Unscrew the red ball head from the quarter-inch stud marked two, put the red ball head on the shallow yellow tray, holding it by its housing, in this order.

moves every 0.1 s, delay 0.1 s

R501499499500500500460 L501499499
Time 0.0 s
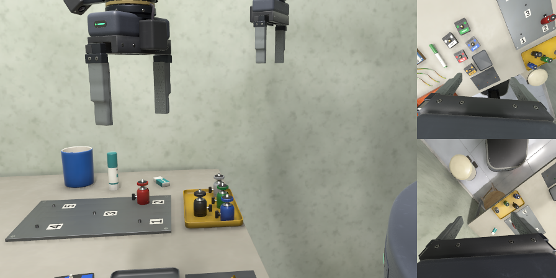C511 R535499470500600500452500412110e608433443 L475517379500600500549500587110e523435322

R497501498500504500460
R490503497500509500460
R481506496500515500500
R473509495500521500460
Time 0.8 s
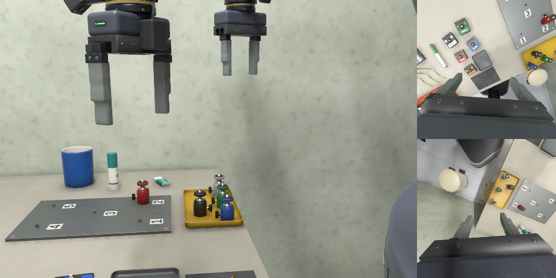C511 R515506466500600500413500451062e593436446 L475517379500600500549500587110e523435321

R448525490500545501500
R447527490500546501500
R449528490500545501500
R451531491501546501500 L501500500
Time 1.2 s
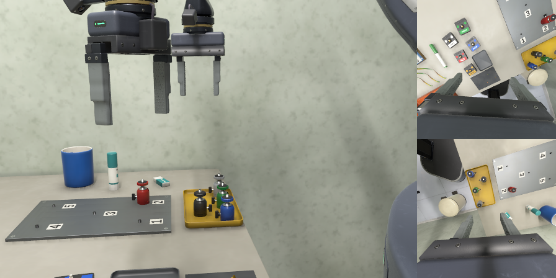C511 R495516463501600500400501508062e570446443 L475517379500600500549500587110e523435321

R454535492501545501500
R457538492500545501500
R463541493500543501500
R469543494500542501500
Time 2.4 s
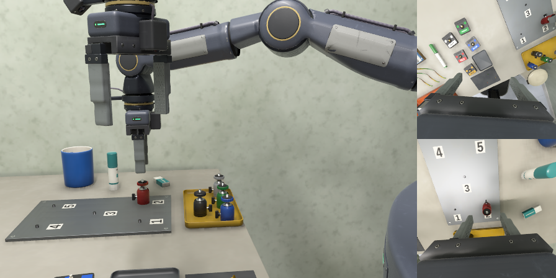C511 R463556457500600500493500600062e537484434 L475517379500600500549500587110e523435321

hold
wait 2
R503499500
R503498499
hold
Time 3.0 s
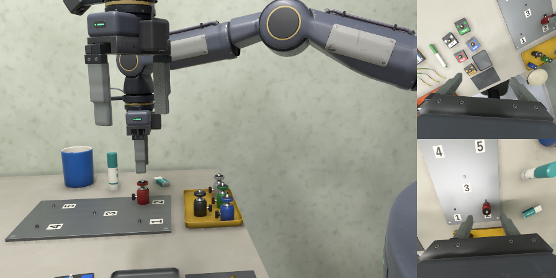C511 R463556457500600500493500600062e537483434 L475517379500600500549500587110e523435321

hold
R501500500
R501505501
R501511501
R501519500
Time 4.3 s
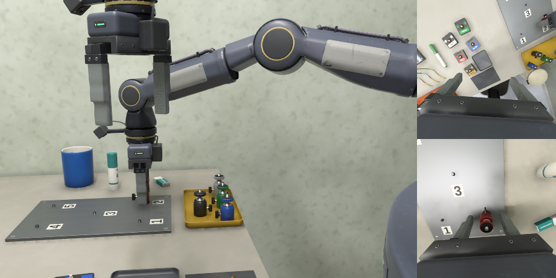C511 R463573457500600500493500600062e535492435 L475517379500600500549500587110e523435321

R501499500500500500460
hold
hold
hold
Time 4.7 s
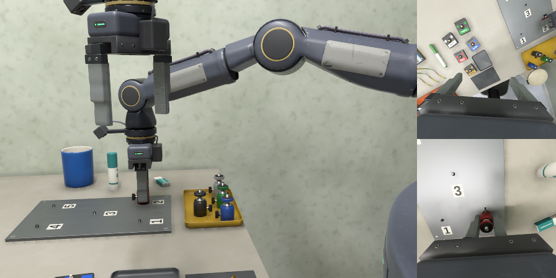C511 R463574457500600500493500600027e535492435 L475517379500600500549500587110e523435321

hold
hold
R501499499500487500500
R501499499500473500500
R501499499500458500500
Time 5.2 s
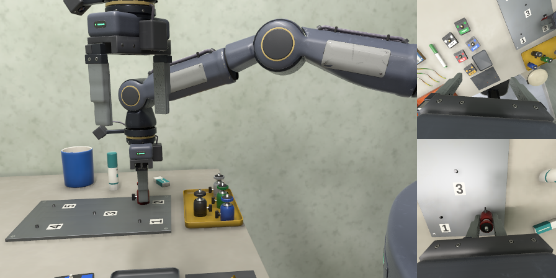C511 R463574457500600500480500598027e535492435 L475517379500600500549500587110e523435322

R501499499500447500500
R501499499500443500500
R502498499500442500500
R502498499500442500500e502503507
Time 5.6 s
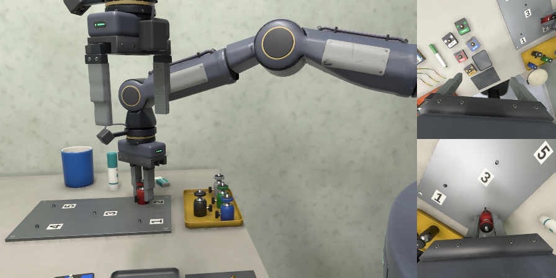C511 R463574457500600500417500555027e535492437 L475517379500600500549500587110e523435322

R502498498500442500500
R502498498500441500500
R502498498500441500500
R502498498500441500500
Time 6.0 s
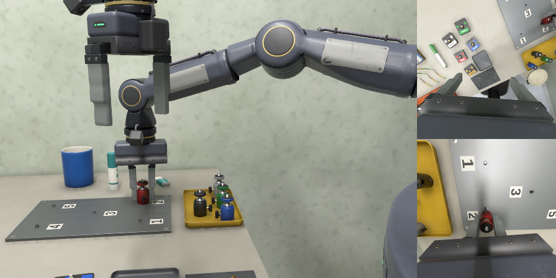C511 R462573458500600500404500472027e536493439 L475517379500600500549500587110e523435321

R503498498500442500500
R503498498500441500500
R503498498500442500500
R503498499500441500500
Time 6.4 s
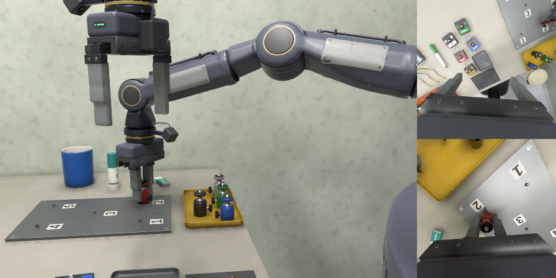C511 R462573457499600500459500409027e537493440 L475517379500600500549500587110e523435321

R503498499500441499500
R503498499500442500500
R503498499500441500500
R503498499501441500500
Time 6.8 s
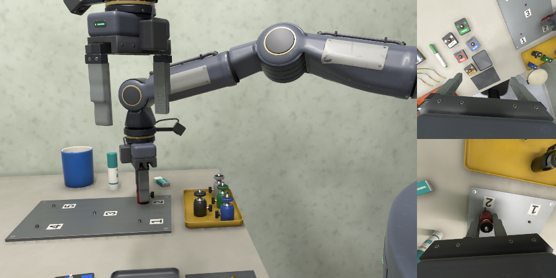C511 R462573457499600500534500406027e537494442 L475517379500600500549500587110e523435321

R503498500501442500500
R503498500501442500500
R503498500501443500500
R503498500501442500500
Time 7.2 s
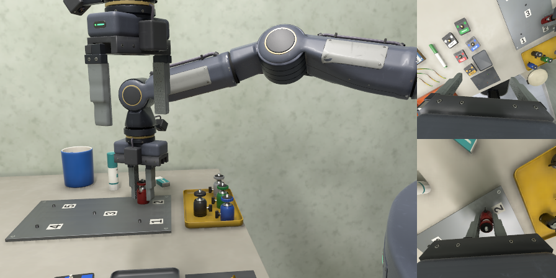C511 R462573457500600500597500475027e538495443 L475517379500600500549500587110e523435321

R502497500501441500500
R502497500500443500500
R502497500500443500500
R502497500501452500500
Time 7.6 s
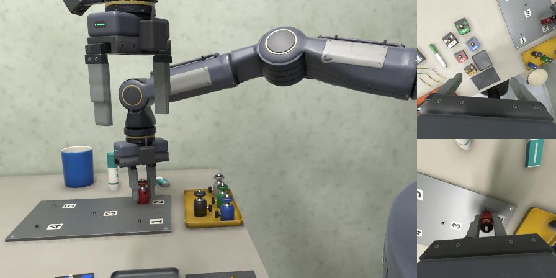C511 R463573457500600500582500558027e538496444 L475517379500600500549500587110e523435321

R502497500500465500500e501505503
R502497500500482500500
R501497500500494500500
hold
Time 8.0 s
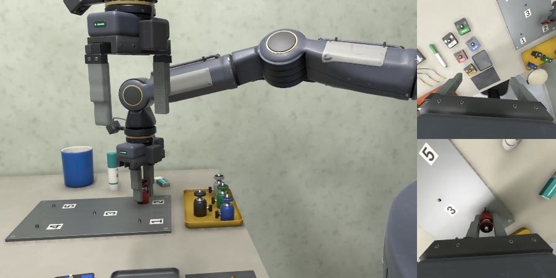C511 R463573457500600500550500586027e539497445 L475517379500600500549500587110e523435321

hold
R501497500500500500535
hold
hold
R502498499
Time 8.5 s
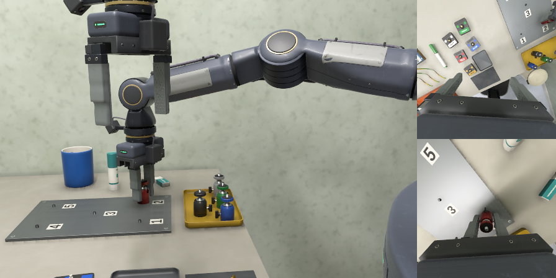C511 R463573457500600500549500587039e538497445 L475517379500600500549500587110e523435321

hold
hold
R502500500500503500500
R502500500500513500500
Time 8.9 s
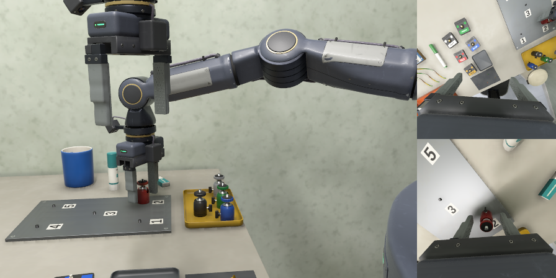C511 R463573457500600500550500587062e538497445 L475517379500600500549500587110e523435321

R501499500500526501500
R501499499501541501500
R502499500500552500500
R501499499500557500500
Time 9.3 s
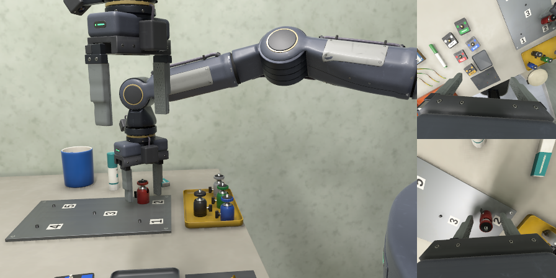C511 R463573457500600500584500555062e539496445 L475517379500600500549500587110e523435321

R501500499500558500500
R501499499500558500500
R501499500500558500500
R501499500500558500500
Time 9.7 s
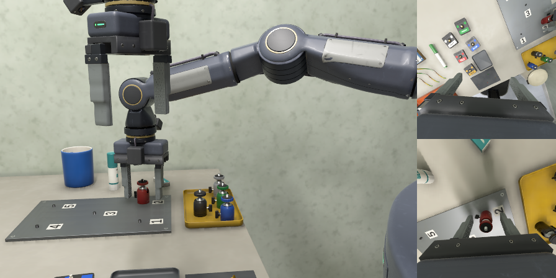C511 R463573457500600500596500471062e538495443 L475517379500600500549500587110e523435322

R502500500500557500500
R502499500500557500500
R502499499500557500500
R501499499500557500500
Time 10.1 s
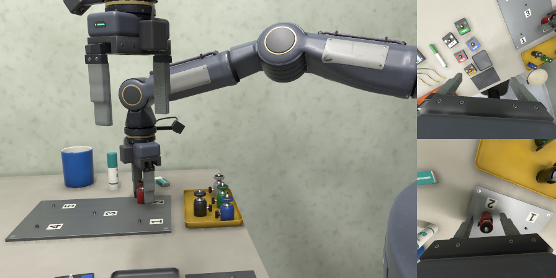C511 R463573457500600500540500408062e537494442 L475517379500600500549500587110e523435322

R501499499500559500500
R502499500500557500500
R502499500500557500500e501501499
R501499500500557500500
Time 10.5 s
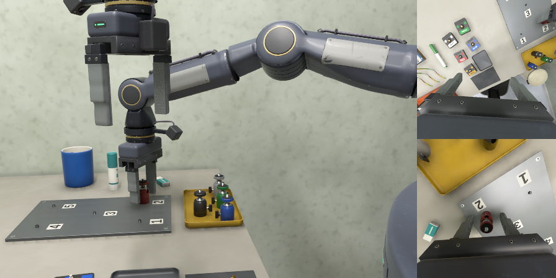C511 R463573457500600500464500407062e537493440 L475517379500600500549500587110e523435322

R501500500500557500500
R502500499500557500500
R502499499500557501500
R501498500500557501500
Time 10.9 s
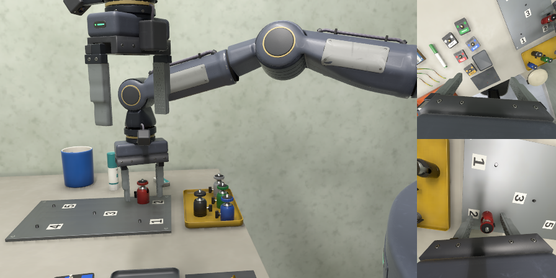C511 R463573457500600500403500477062e536493439 L475517379500600500549500587110e523435322

R501499500500558500500
R501500499500558500500
R501499499500557500500
R501499500500557500500
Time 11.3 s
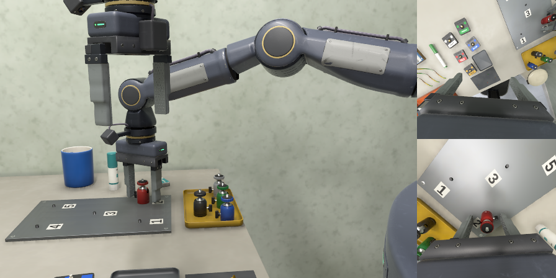C511 R463573457500600500420500560062e536492437 L475517379500600500549500587110e523435322

R501499500500555500500
R502499500500546500500
R502499500500534500500
R501499500501518500500
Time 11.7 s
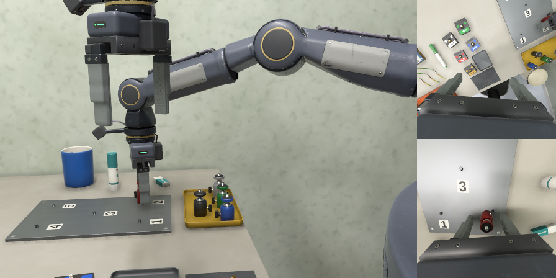C511 R463573457500600500476500597062e535492436 L475517379500600500549500587110e523435322

R501499499501506500500
hold
hold
R501499500500500501460
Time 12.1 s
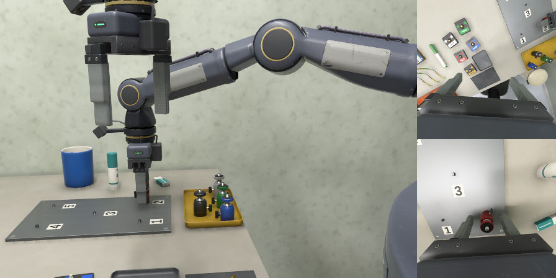C511 R463573457500600501493500600062e535492435 L475517379500600500549500587110e523435322

R501500500500500501460
R502499500500500500460
R502499499500500500460
R501499500500500500460
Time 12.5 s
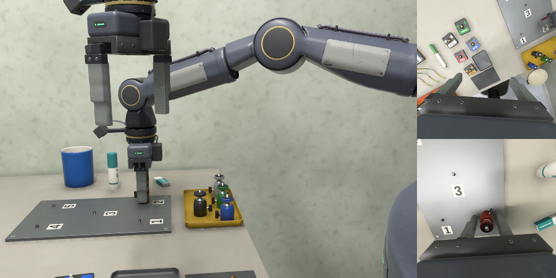C511 R463573457500600500493500600036e535492435 L475517379500600500549500587110e523435321

R501499500500499500471
R501499499500497500500
R501499499500486500500
R501499499500473500500
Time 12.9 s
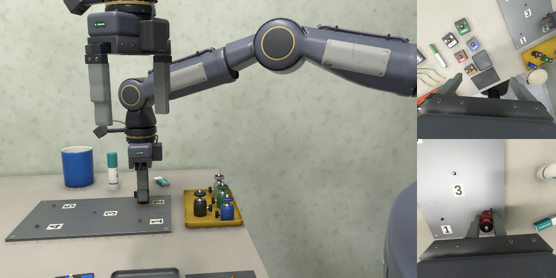C511 R463573457500600501488499599027e535492435 L475517379500600500549500587110e523435322

R501499499500458500500
R501499499500447500500
R501499499500441500500
R501499499500442500500
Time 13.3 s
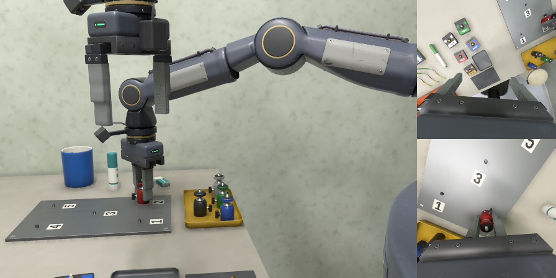C511 R463573457500600501437499578027e535492436 L475517379500600500549500587110e523435322

R502499498500441499500
R502499498500441499500e501507506
R502499498500440499500
R502499498500441499500
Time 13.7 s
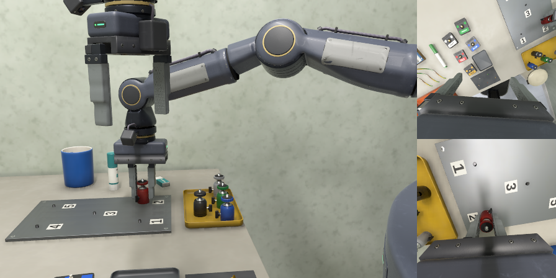C511 R462573458500600500400500490027e536492438 L475517379500600500549500587110e523435321

R503499498500441499500
R503499498500441499500
R503499498500442499500
R503499498500441499500
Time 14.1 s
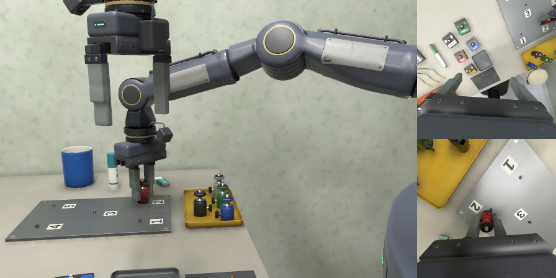C511 R462573457499600500444500417027e537493440 L475517379500600500549500587110e523435321

R503499499500441499500
R503498499500441499500 L501499499
R503498499501440500500
R503498499501440500500
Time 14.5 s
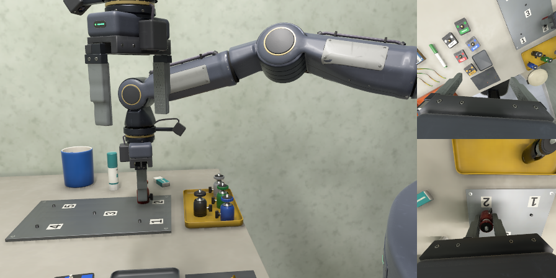C511 R462573457500600500529500404027e537494441 L475517379500600500549500587110e523435321

R503498500501442499500
R503498500501441500500
R503498500501441500500
R503498500501442500500
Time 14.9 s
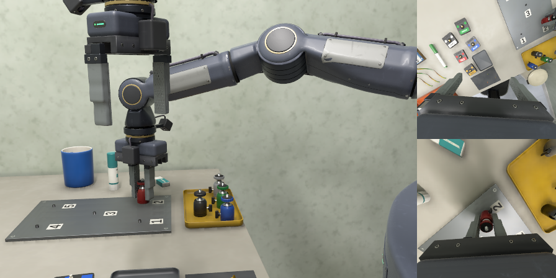C511 R462573457500600500592500461027e538495443 L475517379500600500549500587110e523435321

R503498500500441500500
R502498500500444500500
R502498500501453500500
R502498500500464500500
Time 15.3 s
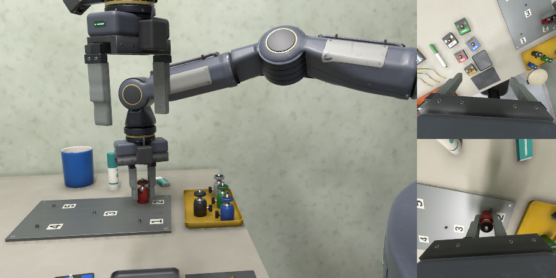C511 R463573457500600500590500544027e538495444 L475517379500600500549500587110e523435321

R502498500500480500500
hold
hold
R502498500500500500535
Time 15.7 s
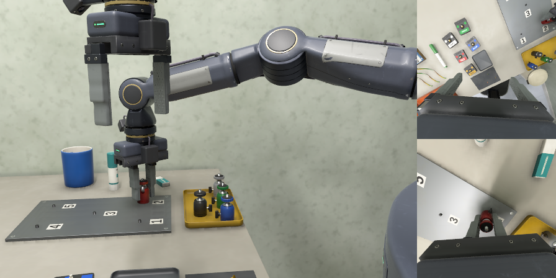C511 R463573457500600500576500565027e538496444 L475517379500600500549500587110e523435321

hold
hold
hold
hold
hold
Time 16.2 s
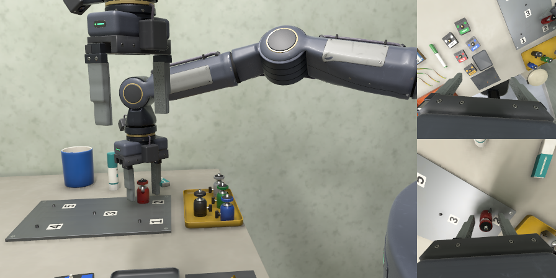C511 R463572457500600500576500565061e538495444 L475517379500600500549500587110e523435321

R501499500500502500500
R501499500500514500500
R501500499500529500500
R501500499501543500500e499503499
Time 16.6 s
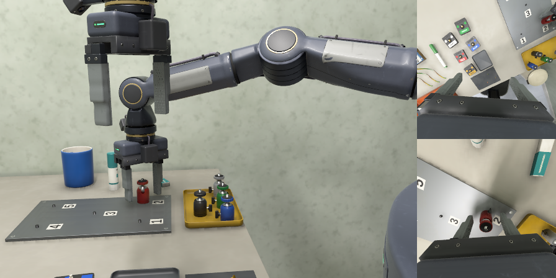C511 R463572457500600500581500558062e538496444 L475517379500600500549500587110e523435321

R501499499501552500500
R502499500500554500500
R501499500500555501500
R501499500500555501500
